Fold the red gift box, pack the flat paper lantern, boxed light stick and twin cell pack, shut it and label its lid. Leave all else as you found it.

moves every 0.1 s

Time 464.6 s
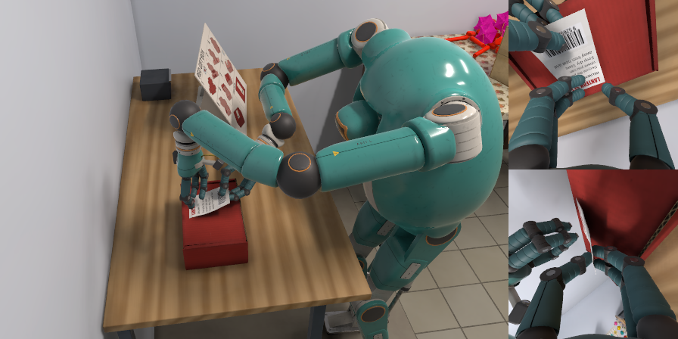C538 R482694479437548440557582505000t500492645i512504645m488507647e516670589 L462692475500600496471497404024t500521645i512480647m488480647e522642433

Ri500495497m500495497 L502512515
L501513507
L501512502
L500509500
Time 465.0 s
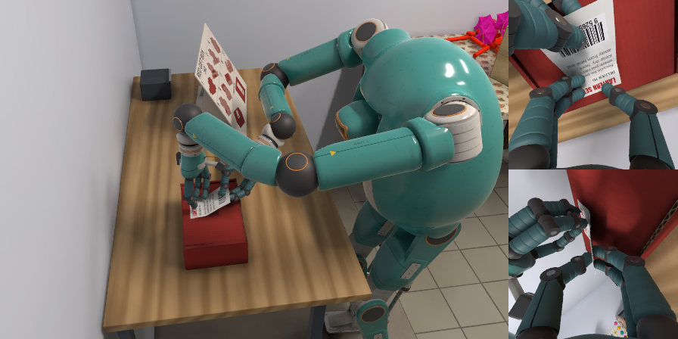C538 R482694479437548440557582505000t500492645i512505645m488507646e516670589 L463698479501600496471497404024t500521645i512480647m488480647e522645436

L500507500
L500506500
L500506500
Li500499500
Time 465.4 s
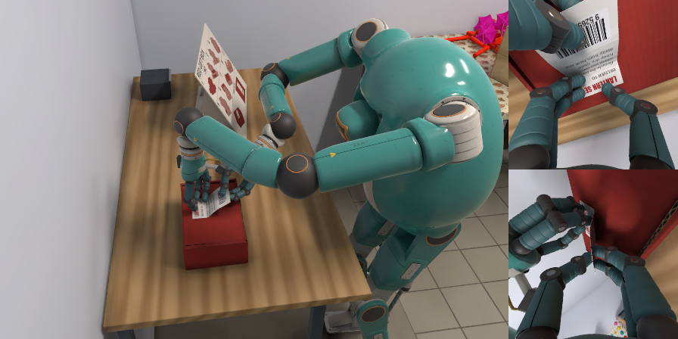C538 R482694479436548440557582505000t500492645i512505645m488507646e516670589 L463700479500600497471497404023t500521645i512481646m488481646e522646436

L500505499
Lm500498501
hold
Li500497501
Lm500497502
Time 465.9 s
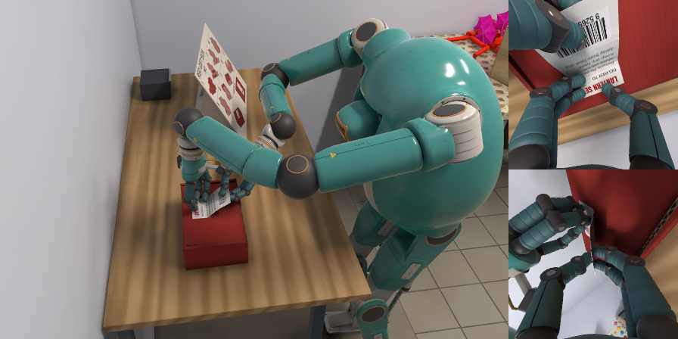C538 R482695479437548440557582505000t500492645i512505645m488507646e517670589 L463700479500600497471497404023t500521645i512481646m488481646e522646436

hold
Li500497501
R500499500 Lm500496502
Li500496501
Rt500507497i500493497m500495498
Rt500508496i500492496m500494498 Lm500496502
